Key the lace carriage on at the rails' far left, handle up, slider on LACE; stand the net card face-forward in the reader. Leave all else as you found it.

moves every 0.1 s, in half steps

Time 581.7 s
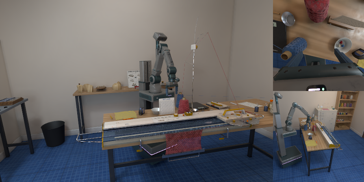C512 R587592615500600500414500449110e575477682

R500500500500500500460
R500490500500500500460
R500478500500500500460
R500454500500500500460
R500432500500500500465
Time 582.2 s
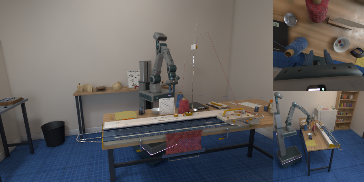C512 R587585615500600500414500449030e574476684

R499430502
R497446501
R500470500
R501488498
hold
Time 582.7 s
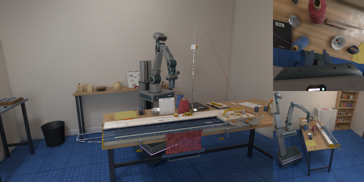C512 R587576615500600500414500449030e571474690

hold
hold
B500500505
B500500513
B500500525
R502500501 B500500534
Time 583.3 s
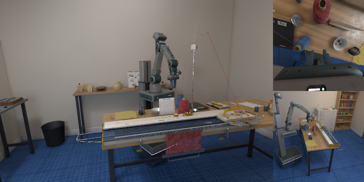C512 R592576617500600500417500445030e572474691

B500500543
B500500550
B500500558
R502500501 B500500564
B500500570
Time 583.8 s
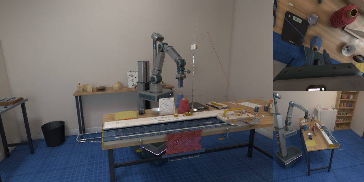C512 R611576626500600500427500431030e579474695

B500500576
B500500580
B500500584
B500500586
B500500588
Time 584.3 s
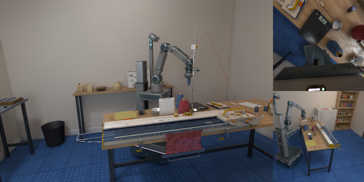C512 R640576650500600500452500412030e587474705

B500500587
B500500586
R500498500 B500500584
B500500582
B500500577
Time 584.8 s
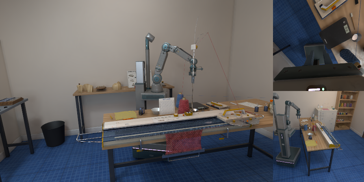C512 R660575680500600500481500402030e593474717

B500500572
B500500566
B500500559
B500500551
B500500543
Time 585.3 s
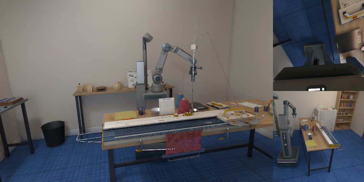C512 R668575705500600500502500400030e594474727

B500500534
R499500497 B500500525
B500500515
B501500507
B507500501
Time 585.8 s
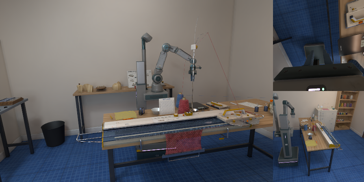C512 R669575712500600500509500400030e594474730

B519500499
R503502499 B533500499
B546500499
B556500500
B562500500
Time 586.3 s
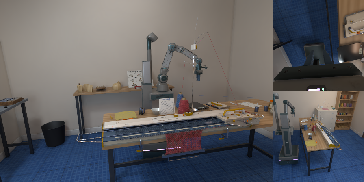C512 R690576714500600500509500400030e612474732

B565500500
B564500499
B560500499
B553500500
B543500500
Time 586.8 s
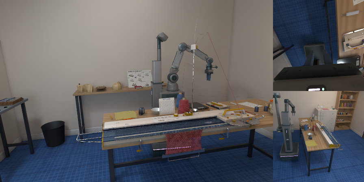C512 R721576716500600500509500400030e644474734

B530500500
B516500500
hold
hold
hold
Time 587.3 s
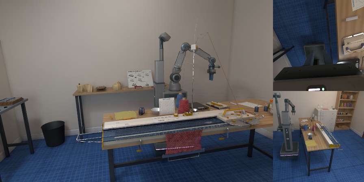C512 R726575716500600500509500400030e652474735

hold
R499500497
R495500488500506500500
R489500471500516500500
R480500444500530500500
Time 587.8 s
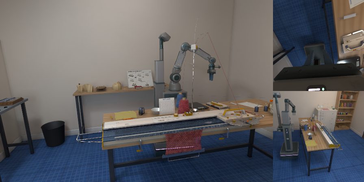C512 R725576713500600500501500400030e652474734

R471500418500544500500
R463500393500558500500
R458504378500566500500
R456514377500566500500
R458526385500562500500
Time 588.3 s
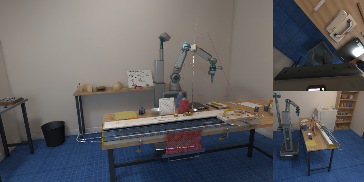C512 R715577684500600501450501413030e653474729

R463544397499556502500
R467560406499552502500
R468574412498548499500
R469578415498546499500
R468580416500544500500
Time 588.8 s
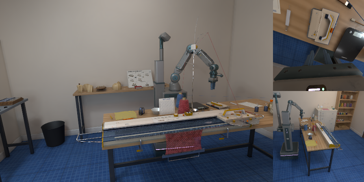C512 R707594660500600500417500444030e666481719

R471578418500544500500
R475572428498540499500
R478560438498534499500
R484542456498522499500
R491526472500514500500
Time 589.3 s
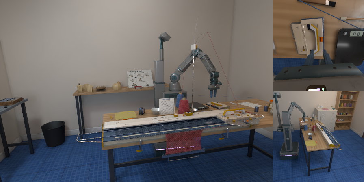C512 R701610644500600500405500470030e677492705

R495510488
R499502497
R500500500498500499500
hold
hold
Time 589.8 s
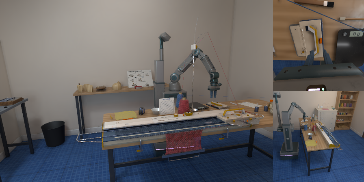C512 R701611643500600500404500472030e678493704

R502506497499500502500
R504514493
R510530487499500506500
R511544481498500508500
R514552480498500508500
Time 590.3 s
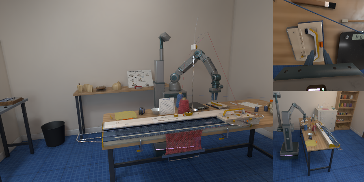C512 R703618640496600499404496472030e682498702

R511550481499500506500
R507544488
R503536495499500502500
R501524498
R502514501
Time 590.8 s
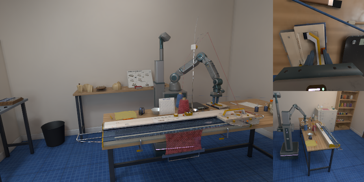C512 R704627638493600498404493472030e688506698

R500506500
R500502500
hold
R500500500500500500470
hold
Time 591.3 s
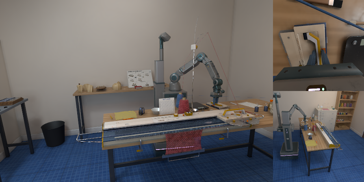C512 R704628638493600498404493472019e688506697

hold
hold
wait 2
R502498501494500518500
R503494502489500538500
R507490504483500560500e595586583
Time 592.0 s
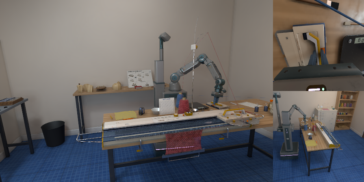C512 R704627638476597493407475473013e694510703

R510486503479500576500
R512486503477498586500
R514488504476498588500
R514492504479498576500
R512496503483498560514
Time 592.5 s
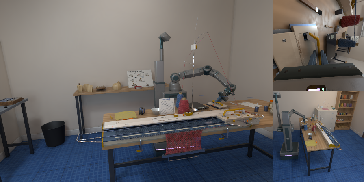C512 R707623639423560478442420484013e715545718

R508500502491498534500
hold
hold
R500500500500500496506
R503498499506500482500
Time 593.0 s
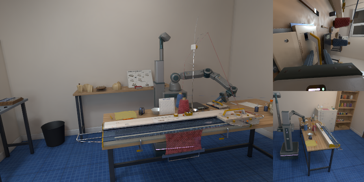C512 R708623640416548476454412487032e716553719

R507498500510500464500
R506498501516500442500
R503498502521500424500
R502496501524500416500e432346465
R502498501525500415500
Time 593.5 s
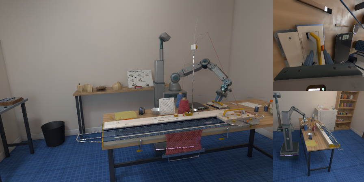C512 R709623640457590488414456475033e707524715

R502502501526500416500
R500502500525500415500e375390397
R504508500525500415500e379426394
R508512502524500416495e396464397
R509512501520500431500e415490408
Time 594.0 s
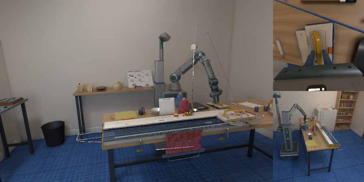C512 R710625640529595509408530474028e679501691

R507506500514500448472
R506502501508500470500
hold
hold
R502502501501498503500
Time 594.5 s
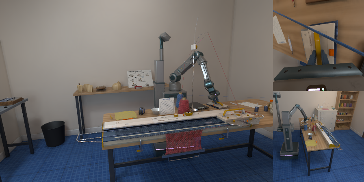C512 R711625640545588513415547476017e670501681

R502502501498498511500
R503504502494500522500
R503504502490500533500
R505506503487500541500
R505506503487500546500
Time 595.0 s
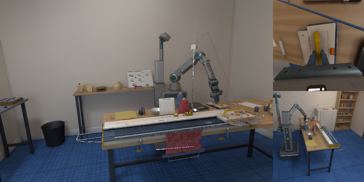C512 R712625641522597506406523473016e679502690

R503506502488500544500
R503506499490498536500
R503504499492498525500
R503504499496500514500
R502502501498500503500
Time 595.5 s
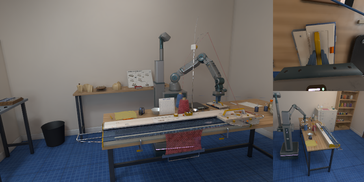C512 R713626641498600500404498472016e693508703

hold
hold
R498500499
R498494499500500500500
R500480500
R500462500501500498500
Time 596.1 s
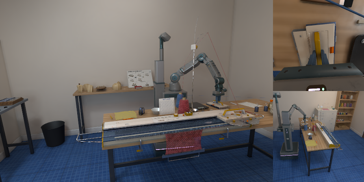C512 R712625641498600500404498472016e693508703

R501442510499498497500
R498428522499496497500
R500426547501492498500
R500430567500488500500e469448561
R498440590500484500500e465446572
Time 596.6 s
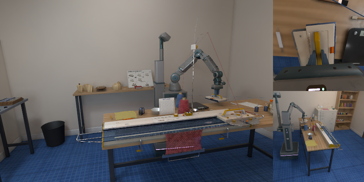C512 R712608651500600500406500466016e686496713

R499446604500482500500
R497450612500480500500
R497450612500480500500
R497450612500480500500
R497450612502482501500
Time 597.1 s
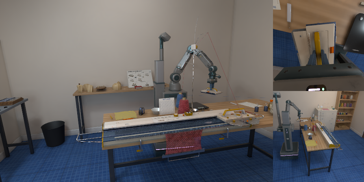C512 R712596680500600499413499450016e671482731

R499450613503480499500
R500448611503480499500
R498448610500480500500
R498450610500480500500
R499450613500480500500
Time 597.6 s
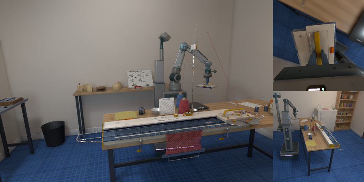C512 R711585705500600499422499437016e650473739

R500450611502482501500
R500450611500482500500
R498450610501480498500
R498454598501482498500
R498460582502486501500
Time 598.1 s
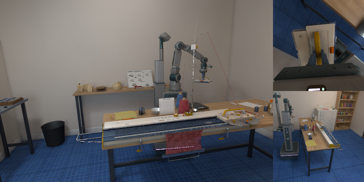C512 R710574733500600499434500425016e635470736

R501472558502490501500
R499480537500492500500
R500488516
hold
hold
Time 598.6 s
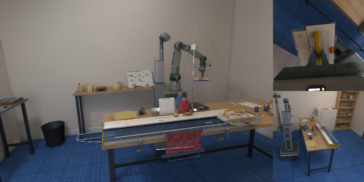C512 R710570742500600500438499421016e633470736

hold
hold
B500500498
B500500495
B499500490
B499500485
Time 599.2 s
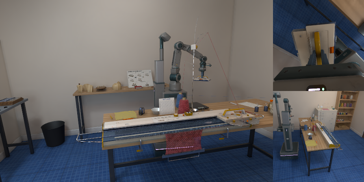C512 R710570740500600500437499422016e633470736

B499500481
B499500477
B498500474
R498494499 B498500470
B497500466
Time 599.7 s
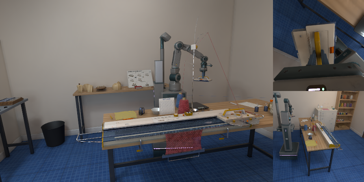C512 R709570731500600500430500428016e632470734

B497500462
B497500459
B497500455
B497500452
B497500448
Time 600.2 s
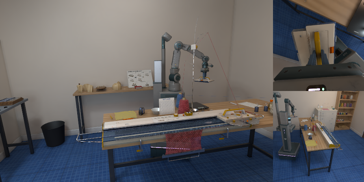C512 R706570715500600500420500440016e630470730

B496500445
B496500441
R498494499 B496500438
B496500435
B495500432
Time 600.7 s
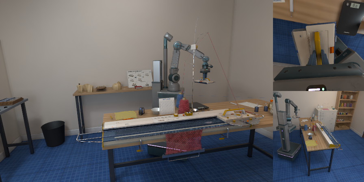C512 R698570694499600500409499459016e627470725

B495500429
B495500426
B495500424
B494500422
R498494499501502498500 B494500419
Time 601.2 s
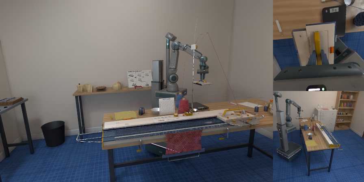C512 R683570674499600500402499482016e622470721

B494500416
R498494499500500500500 B494500414
B494500413
B494500412
B494501410
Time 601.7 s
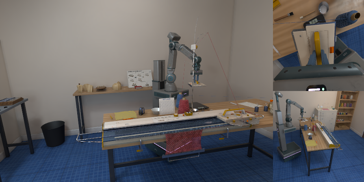C512 R656570653500600500401500516016e614470718

B494501409
B494501407
B493501407
B493501406
B493501406
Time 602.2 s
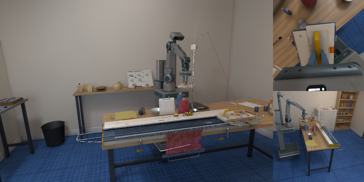C512 R624570642500600500412500547016e605470717

B494501406
B494501406
B494501406
B493501406
B493501407
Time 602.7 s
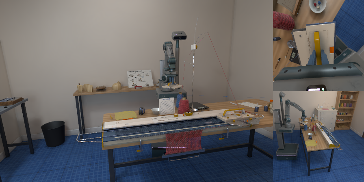C512 R593570641500600500429500571016e597470719

B494501408
B494501408
B494501409
B494501410
B494501413
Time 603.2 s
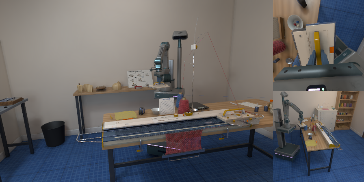C512 R558570653500600500459500591016e589470724

B494501414
B494501416
B495501417
B495501420
B495501422
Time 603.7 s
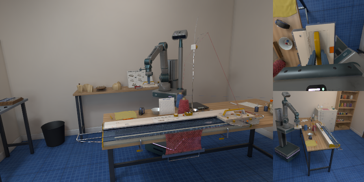C512 R535570669500600500485500599016e584470730

B495501425
B495501427
B495501430
B496501432
B496501435
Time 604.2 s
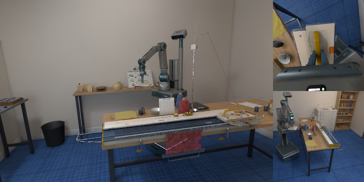C512 R518570693500600500513500599016e581470736

R501496498 B496501438
B496501441
B497501445
B497501448
B497501452
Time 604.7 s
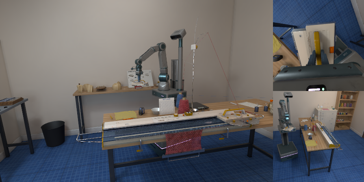C512 R510571710500600500531500595016e580470742

B497501455
B497501459
B498501462
B498501466
B499501470
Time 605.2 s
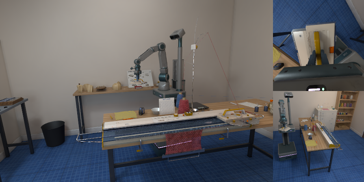C512 R506570724500600500545500590016e580470746

B499501473
R501494498 B499501478
B499501481
B499501486
B499501490
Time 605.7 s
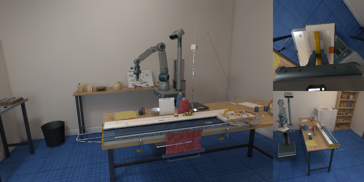C512 R505570732500600500552500586016e580470748

B500501494
hold
hold
hold
hold
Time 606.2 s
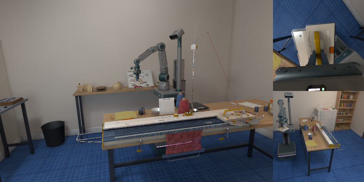C512 R504570733500600500552500585016e580470748

B501500500
B504500500
B509500500
B515500499
B522500497
